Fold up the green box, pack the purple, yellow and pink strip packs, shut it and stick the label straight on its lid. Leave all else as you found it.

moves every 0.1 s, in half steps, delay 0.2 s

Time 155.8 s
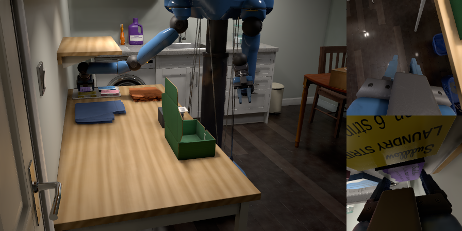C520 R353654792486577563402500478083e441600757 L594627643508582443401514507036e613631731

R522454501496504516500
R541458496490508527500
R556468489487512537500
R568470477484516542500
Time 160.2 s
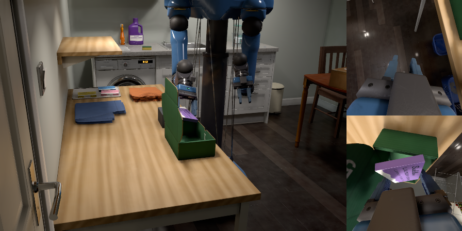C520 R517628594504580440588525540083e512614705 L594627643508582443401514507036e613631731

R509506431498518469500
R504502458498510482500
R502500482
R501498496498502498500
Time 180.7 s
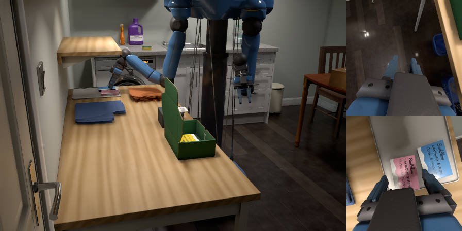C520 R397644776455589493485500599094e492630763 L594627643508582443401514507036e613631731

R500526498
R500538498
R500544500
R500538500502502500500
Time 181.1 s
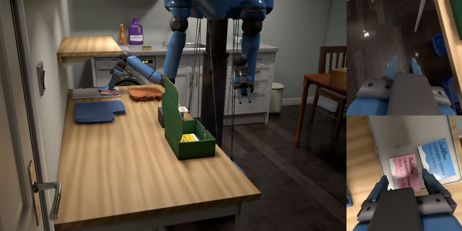C520 R397647776455589493485500599094e493630762 L594627643508582443401514507036e613631731

R502528500
R500514500500500500500
hold
hold
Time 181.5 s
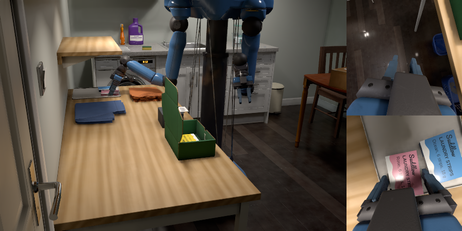C520 R397655775455589494486500599094e496631761 L594627643508582443401514507036e613631731

hold
R502500500500500500497
hold
R500500500
hold
R500500500500500500497
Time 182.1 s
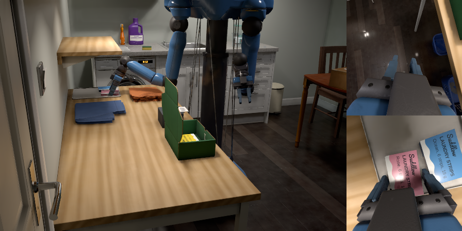C520 R397655776455589494486500599094e497631761 L594627643508582443401514507036e613631731

hold
R500498500500500500497
hold
R500500500500500500497
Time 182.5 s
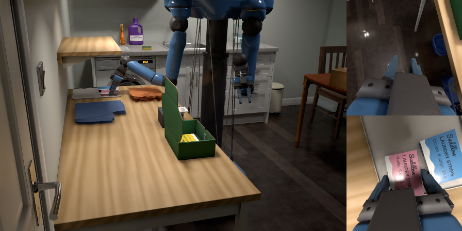C520 R397655776455589494486500599088e497631761 L594627643508582443401514507036e613631731

hold
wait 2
R500494500
R500486500
R501472494500498500500
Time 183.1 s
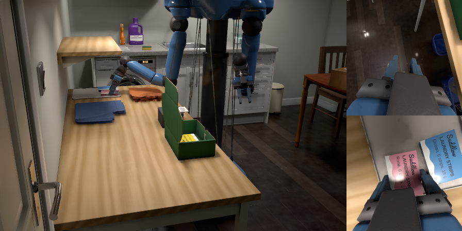C520 R397655776455589494486500599083e496631761 L594627643508582443401514507036e613631731

R504458484500496500500
R509452461500492502500
R520458430497488504500
R529464407497482506500
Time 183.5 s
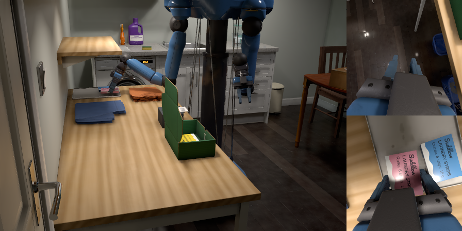C520 R398649774455589493484500599083e495630761 L594627643508582443401514507036e613631731

R535468394497478506500
R540472388495476505500
R545474389493474505500
R549476390493472505500
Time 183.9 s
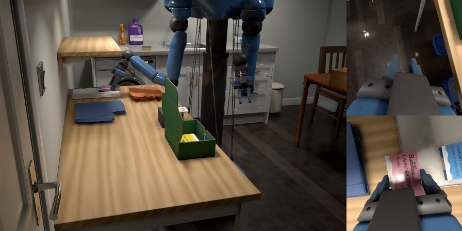C520 R403641755453587486472500596083e499631759 L594627643508582443401514507036e613631731

R553478390494472503500
R559480393494472503500
R563482394492470501500
R567486396494468501500
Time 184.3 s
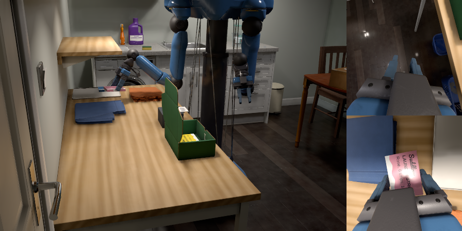C520 R414636731454585474454503589083e506632757 L594627643508582443401514507036e613631731

R572488399494468501500
R576488401496468499500
R580490404496468497500
R581492406498468498500
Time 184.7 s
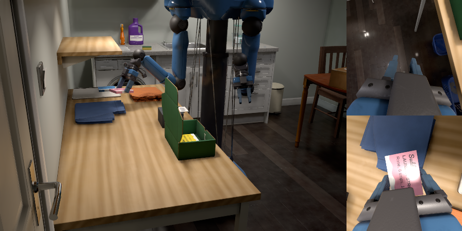C520 R429632709460583460435505576083e511632759 L594627643508582443401514507036e613631731

R585494411500468498500
R589494411500466498500
R591494413500466498500
R592494416502466498500
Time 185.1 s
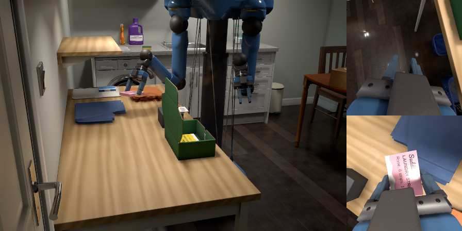C520 R447631689472583452419506559083e510632759 L594627643508582443401514507036e613631731

R594494420502466498500
R595492422502466498500
R597490422502466500500
R597488422502466500500
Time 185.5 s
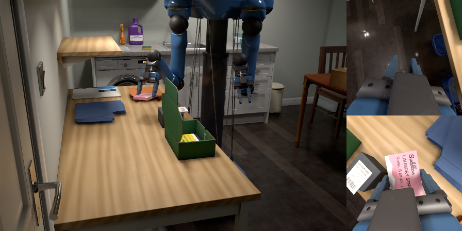C520 R467629671484584448407506537083e507631754 L594627643508582443401514507036e613631731

R597488422502466500500
R595486422500468502500
R592486420498468502500
R587486413498468502500
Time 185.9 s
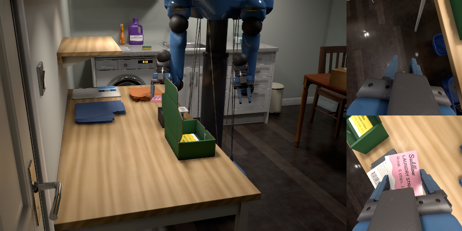C520 R489627654497585448401504513083e505630743 L594627643508582443401514507036e613631731

R579486408496470501500
R570488401496474501500
R559492395498478502500
R547498389498482502500
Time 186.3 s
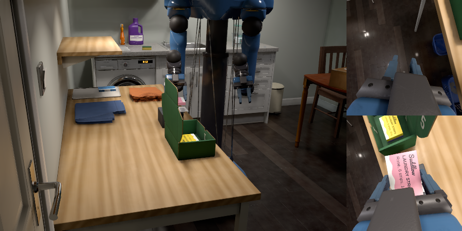C520 R508624636507584447401502490083e507626728 L594627643508582443401514507036e613631731

R534506386500486502500
R520512384502490502500
R510516382504496503500
R501518387506500503500
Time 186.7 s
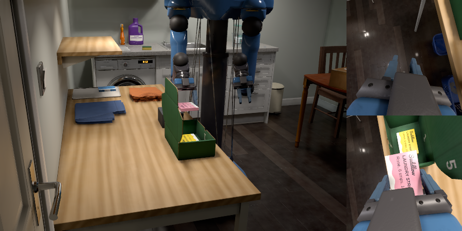C520 R519624613513585448403500476083e510618710 L594627643508582443401514507036e613631731

R494518394508502501500
R492516410508502501500
R493512436506502503500
R493506463504502503500
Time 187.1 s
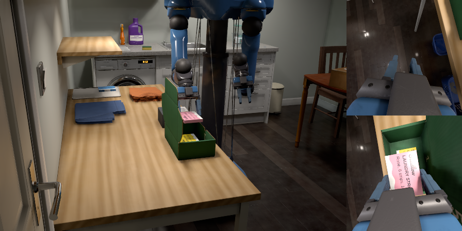C520 R520629588513587453403500475083e511603692 L594627643508582443401514507036e613631731

R496500483
R497498495
hold
hold
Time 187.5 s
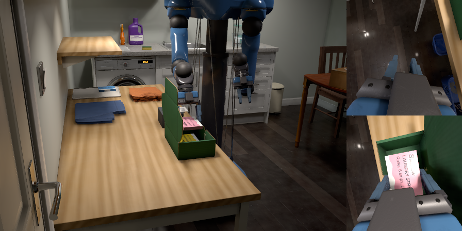C520 R519630579511589456403500476083e511593683 L594627642508582443401514507036e613631731

hold
R500518500
R500538500
R500560500
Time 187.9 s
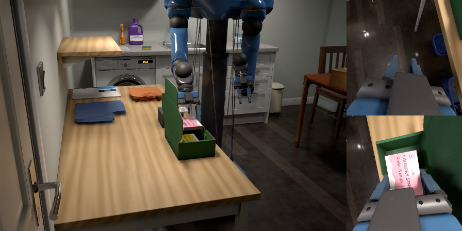C520 R519631579511589456403500476083e511593683 L594627643508582443401514507036e613631731

R500572500
R500560502
R500534502
hold
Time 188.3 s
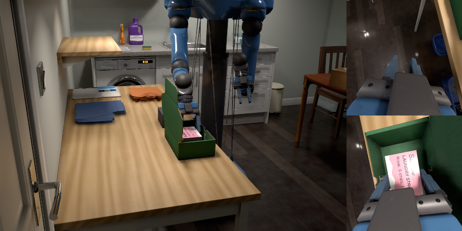C520 R519644579511589456403500476083e511594684 L594627643508582443401514507036e613631731

R500502500
hold
R500498500
R500498500500500500511
